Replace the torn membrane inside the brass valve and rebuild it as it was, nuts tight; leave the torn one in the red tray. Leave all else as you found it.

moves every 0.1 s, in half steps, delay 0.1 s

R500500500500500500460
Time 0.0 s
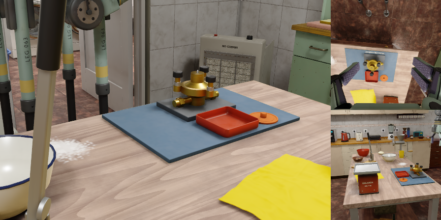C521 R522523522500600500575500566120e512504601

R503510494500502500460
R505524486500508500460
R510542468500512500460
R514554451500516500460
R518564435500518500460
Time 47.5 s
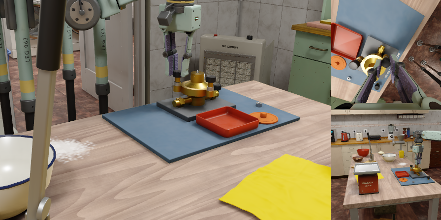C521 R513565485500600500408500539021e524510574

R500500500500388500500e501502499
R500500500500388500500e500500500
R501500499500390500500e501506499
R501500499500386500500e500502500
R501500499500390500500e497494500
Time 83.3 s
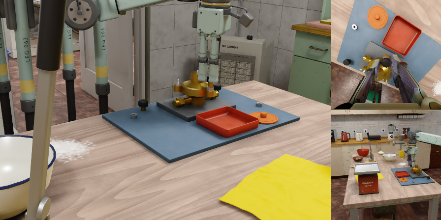C521 R532565476500600500448500414028e528521565

R500500500500612500500
R499500499500612500500e500498500
R500502500500596500500e496482504
R500498500500566500489
R500500500500514500500
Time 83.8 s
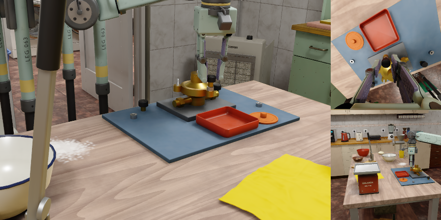C521 R532565476500600500401500489028e528520565

R500500500500464500500
R500500500500422500500
R500498500500398500500
R500498500500388500500
R500498500500386500500
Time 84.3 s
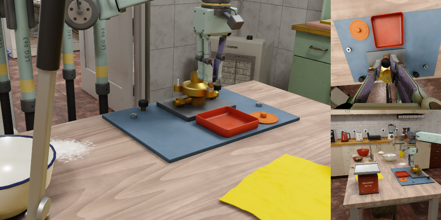C521 R532565476500600500419500441021e527517565

R500498500500386500500
R500498500500386500500
R500498500500388500500e497494500
R500498500501386499500e500502500
R500498500500386500500e503508497
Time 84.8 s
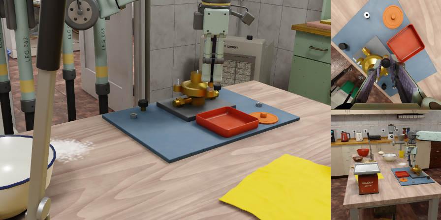C521 R532565476500600500506500400021e525510566

R500498500500384500500e501504499
R500498500500388500500
R500498500500390500500
R500498500500406500500
R500498500500432500510
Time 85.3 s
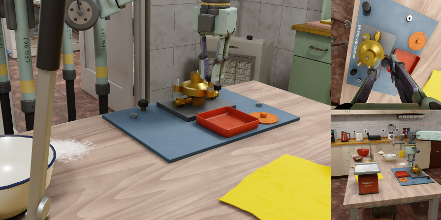C521 R532565476500600500587500451021e524509566

R501500499500484500507
R500500500500536500500
R500502500500580500500e513530498
R500500500500602500500
R500500500500612500500
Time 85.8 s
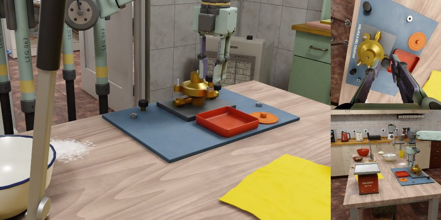C521 R532565476500600500583500445028e524509566

R500500500501614499500
R500500500501614499500
R500500500500612500500
R500500500500612500500
R500500500500614500500
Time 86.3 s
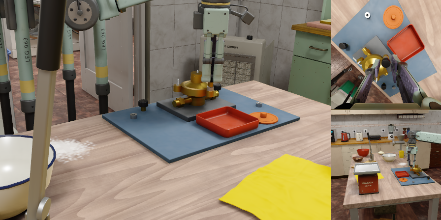C521 R532565476500600500488500401028e527516566

R500500500500616500500
R500502500500614500500e504514498
R500500500500616500500e500500500
R500500500500610500500
R500500500500592500500
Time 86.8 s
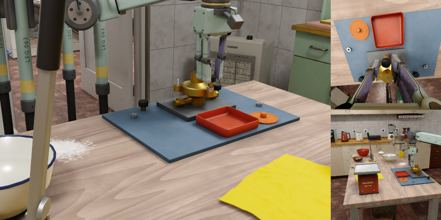C521 R532565476500600500414500450028e528520565

R500500500500568500489
R500500500500514500500
R500500500500464500500
R500500500500422500500
R500500500500398500500
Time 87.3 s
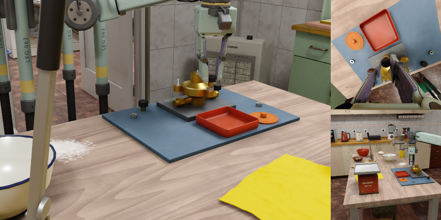C521 R532565476500600500403500476021e528521565

R500500500500388500495
R500500500500386500500
R500500500500386500500
R500500500500384500500
R500500500500386500500
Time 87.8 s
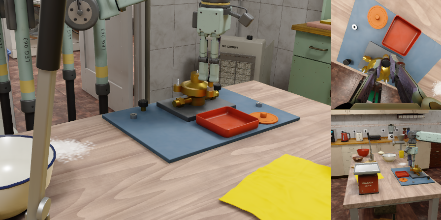C521 R532565476500600500467500405021e526514566

R500500500500388500500e494482497
R500500500500386500500e501502499
R500500500500384500500
R501500499500386500500e493482499
R501500499500388500500
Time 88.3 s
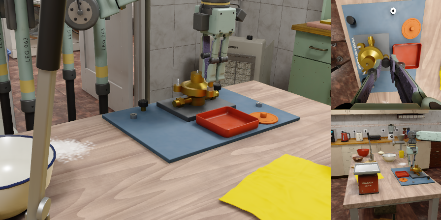C521 R532565476500600500554500416021e525510566

R500500500500404500500
R500500500500426500500e497492497
R501500501501460501500
hold
hold
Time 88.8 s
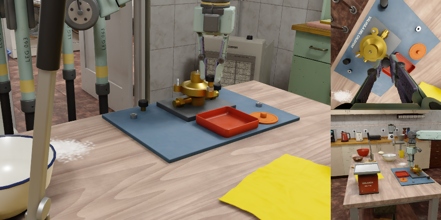C521 R532565476500600500597500474021e524507566

R500500500500524500510
R500500500500554500507
R500500500500584500500
R500500500500602500500
R500500500500610500500e514536496
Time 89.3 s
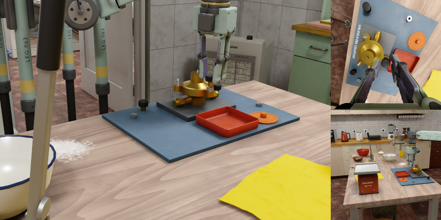C521 R532565476500600500577500436028e525509566

R500500500500614500500
R500502500500614500500
R500500500500614500500
R500500500500614500500
R500500500501616499500
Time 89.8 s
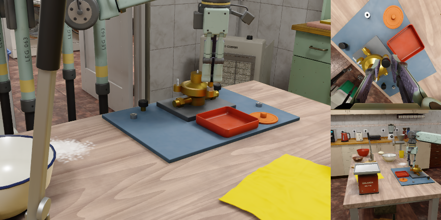C521 R532565476500600500487500401028e527517566

R500500500501614499500
R500500500500614500500e500502500
R500500500500614500500
R500500500500608500500
R499500499500594500500
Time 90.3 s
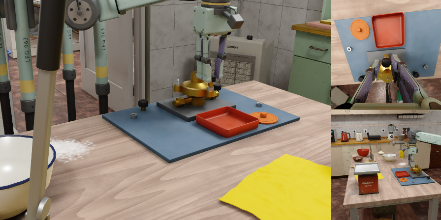C521 R532565476500600500409500458028e528520565

R501502499500568500489e499494501
R500500500500518500500
R501498501500464500500
R500500500500422500500
R500500500500398500500
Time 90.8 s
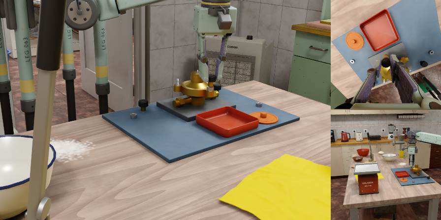C521 R532565476500600500403500476022e528520565

R500500500500390500500
R500500500500386500500
R500500500500386500500
R500500500500388500500
R500500500500384500500e496488502
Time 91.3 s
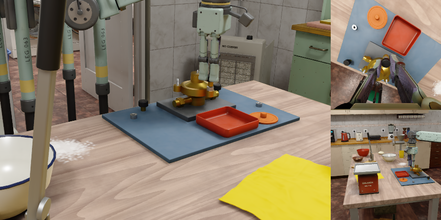C521 R532565476500600500467500406021e526513566

R500500500500384500500e500502500
R500500500500384500500
R500500500500388500500e501502499
R500500500500386500500e503504497
R500500500500388500500
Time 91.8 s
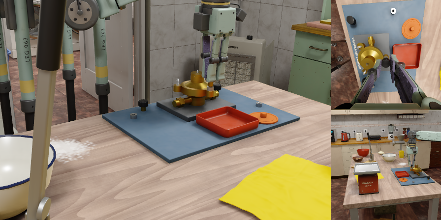C521 R532565476500600500562500422021e525510566

R500500500500406500500
R500500500500432500510
R500500500500482500507
R500500500500534500500
R500500500500578500500
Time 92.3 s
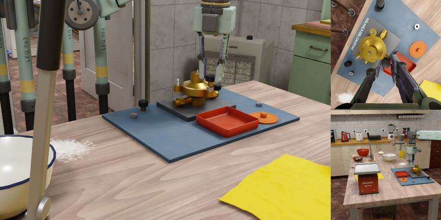C521 R532565476500600500594500467026e524507566

R501500499500602500500
R500500500500614500500
R500500500500614500500e512536495
R500500500501614499500
R500502500500612500500
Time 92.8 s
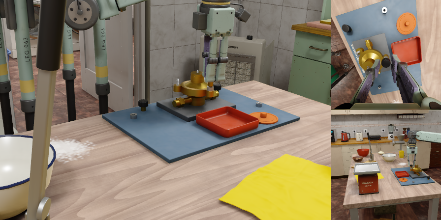C521 R532565476500600500537500407028e527514566

R500500500500616500500
R501500501500616500500
R500500500500614500500
R500500500500614500500e500498500
R500500500500616500500
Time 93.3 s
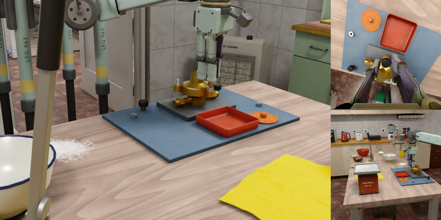C521 R532565476500600500433500426028e528521565

R500500500500610500500
R499502499500594500500e501508499
R500500500500568500489e496486502
R500498500500516500500e492472506
R500500500500464500500
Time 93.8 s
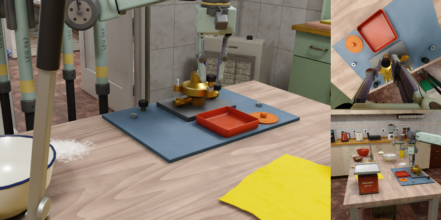C521 R532565476500600500400500495025e528520565

R500500500500422500500
R500500500500398500500
R500500500500386500500
R500500500500388500500
R500500500500386500500
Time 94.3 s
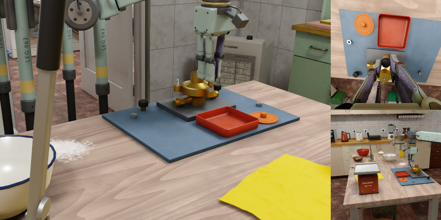C521 R532565476500600500432500426021e526513566

R500500500500386500500e499494501
R500500500500386500500e501502499
R500500500500388500500e499496499
R500500500500386500500e501504499
R500500500500388500500
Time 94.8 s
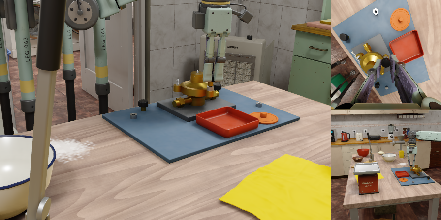C521 R532565476500600500527500404021e525510566

R500500500500386500500e496490499
R500500500500388500500e500500497
R500500500500404500500
R500500500500426500500
R501500501500460500500
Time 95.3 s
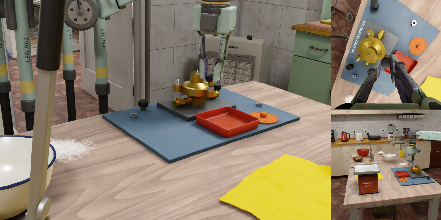C521 R532565476500600500593500463021e525510566

hold
R500500500501498501500
hold
hold
R501500501500524500510e506514500
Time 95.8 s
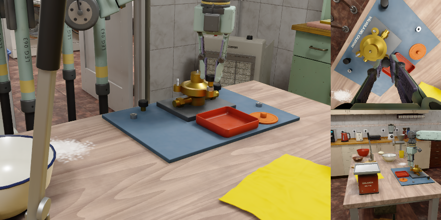C521 R532565476500600500597500474021e524508566

R501500501500554500507
R500502500500582500500
R499500499500602500500
R499500499500610500500
R500500500500614500500
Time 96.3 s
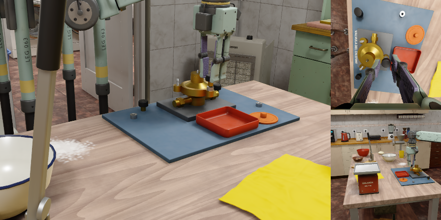C521 R532565476500600500563500422028e526513566

R500500500500614500500
R501500501500612500500
R500500500500614500500
R500500500500614500500
R500500500500616500500e501502499
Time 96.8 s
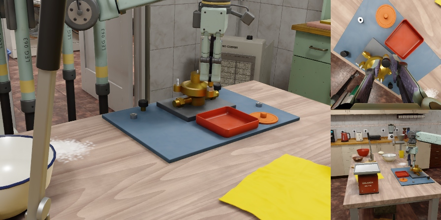C521 R532565476500600500467500405028e528519565

R500500500500612500500
R500500500500616500500
R500502500500612500500e500502500
R501502499500596500500e496486502
R500498500499568499489
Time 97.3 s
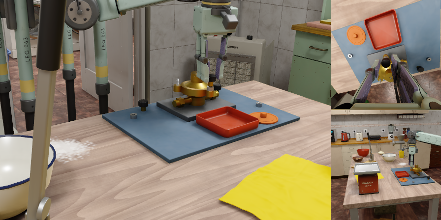C521 R532565476500600500403500475028e529521565

R500498500500516500500
R500500500500464500500
R500500500500420500500
R500500500500398500500
R500500500500390500500
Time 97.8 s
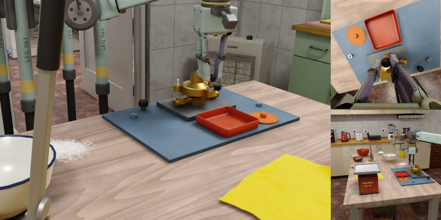C521 R532565476500600500409500459021e528518565

R500500500500386500500
R500500500500384500500
R500500500500384500500
R500500500500386500500e497492500
R500500500501384499500e501502499
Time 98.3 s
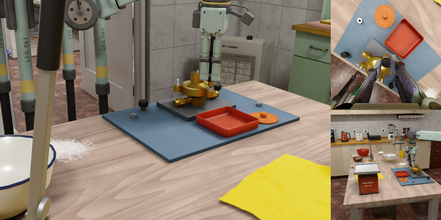C521 R532565476500600500486500401021e525510566

R501500499500384500500e504510498
R500500500500384500500e501504499
R501500499500386500500
R500500500500390500500
R501500501500404500500
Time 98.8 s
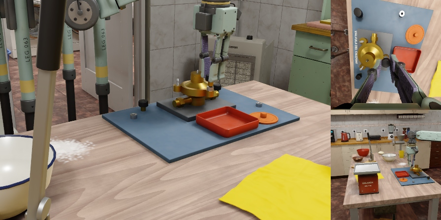C521 R532565476500600500577500436021e525510566

R501500501500432500510
R501500501501482499507e500500497
R500500500500530500500
R499500499500568500500
R500500500500588500500
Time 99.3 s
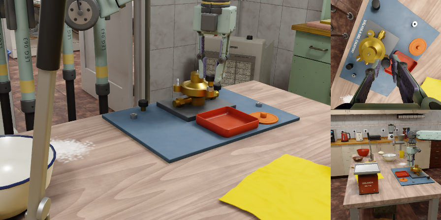C521 R532565476500600500589500454028e524508566

R500500500500598500500
R501502499500600500500
R500500500500600500500
R500500500501598499500
R500500500500582500500
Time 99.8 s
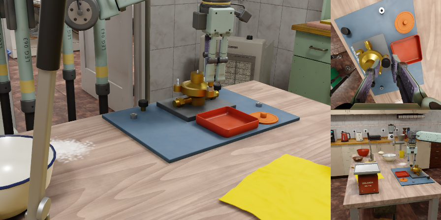C521 R532565476500600500531500405028e526514566

R500500500500560500489
R500500500500510500500
R500500500500464500500
R500500500500426500500e496486502
R500498500500402500500
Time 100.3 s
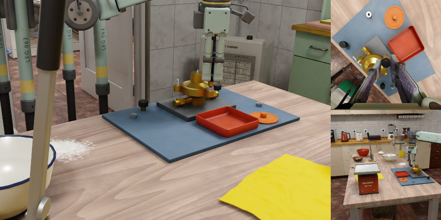C521 R532565476500600500508500400022e527516566

R500498500500394500500
R500496500500394500500
R500496500500410500500
R500496500500432500500
R500498500500460500500
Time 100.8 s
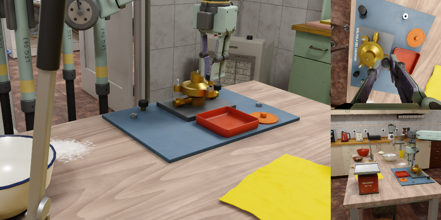C521 R532564476500600500580500441021e524509566

hold
hold
hold
R500490500
R497482497500502500500
R483482495500510500500e501500493
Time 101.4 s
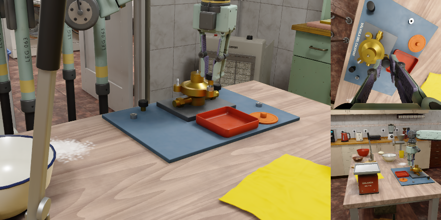C521 R532564476500600500587500450021e524507566

R463488491500522500500
R434498481500532500500
R408508474500538500500
R394524469501540501500
R399536471501540501500
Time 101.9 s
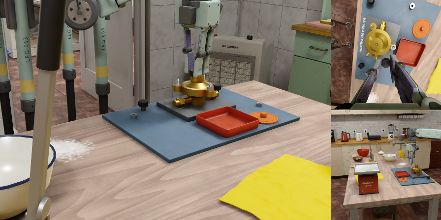C521 R522561473500600500577500436021e524507563

R421548477500540500500
R445554486499540501500
R471556493499536501500
R491554498499528501500
R500548500500516500500e511534497
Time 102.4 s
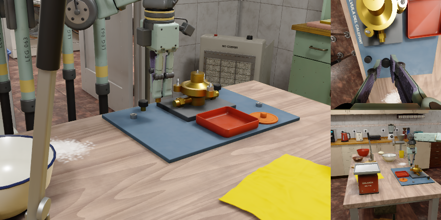C521 R501572467500600500549500413021e525512554

R501542501
R500528500
R500514500
hold
hold
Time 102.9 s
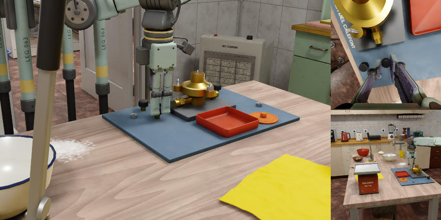C521 R501583467500600500540500409021e527517554

R500502500500500500510
R500502500500500500509
hold
hold
R500492500
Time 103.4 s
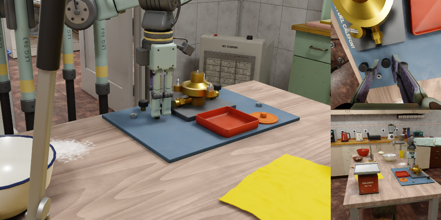C521 R501583467500600500540500409030e527517554

R500478500
R500462500
R500452500
R504450501500506500495
R513450504500516500500
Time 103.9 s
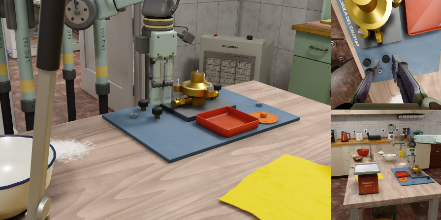C521 R501575467500600500540500408030e526514554

R527454508500524500500
R546458512500532500500
R558464517500538500500
R565470518500540500500
R568476520500540500500
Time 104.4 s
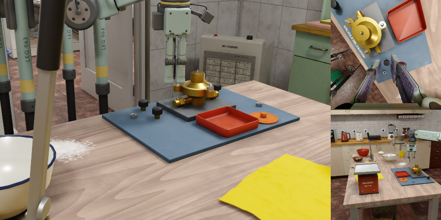C521 R511564470500600500515500401025e526512558

R566486519500538500500
R566492519501538499500
R563498516501540499500
R552500514500538500500
R536504511500532500500
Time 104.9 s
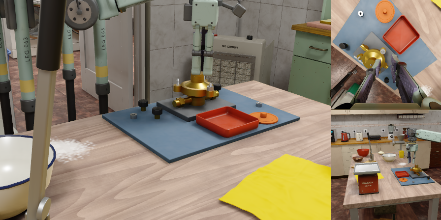C521 R527561475500600500483500401025e527516564

R522504506501520499500
R509502502501510499500
hold
hold
hold
R500508500
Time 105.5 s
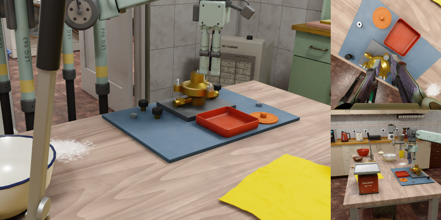C521 R532561476500600500467500405025e528517565

R500516500
R500526500
R500532500e506524503
R500532500
R500530500
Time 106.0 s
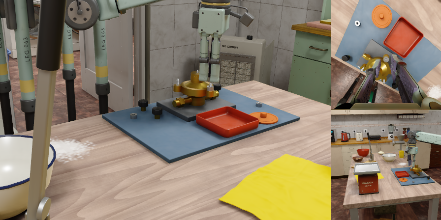C521 R532565476500600501468500405025e528520565

R500520500
R500514500500500500484
hold
R500502500
hold
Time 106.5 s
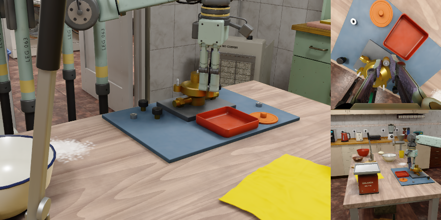C521 R532571476500600501468500405019e529523565

hold
hold
R500498500
R500490500
R500480500
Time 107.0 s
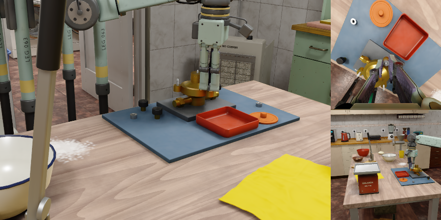C521 R532571476500600501468500405014e529523565

R500472500
R500470500
R500470500
R497470497500502500500
R488476492500510500500
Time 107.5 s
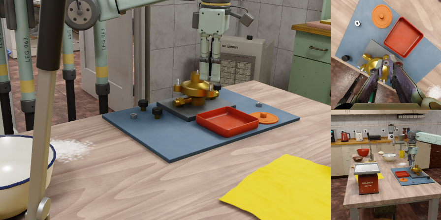C521 R532565476500600500468500405014e528520565

R474488487500520500500
R450500474500532500500
R430508464500538500500
R414520455500540500500
R407530451499540501500
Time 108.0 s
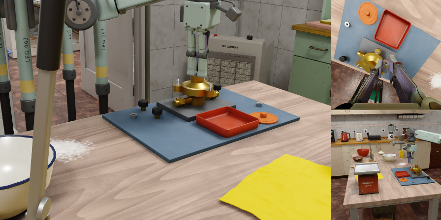C521 R523562471500600500449500414014e528518559

R402540450499542501500
R405546453500540500500
R410552454500540500500
R421552459499540501500e494534438
R439554469499536501500
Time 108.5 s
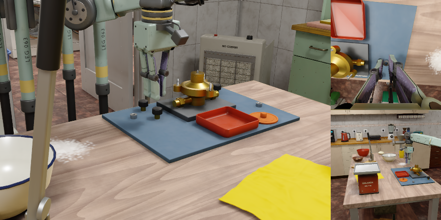C521 R499572459501600501422501438014e527522543

R461550481499528501500
R482542490
R494536495
R500522500500500500500
R501514501
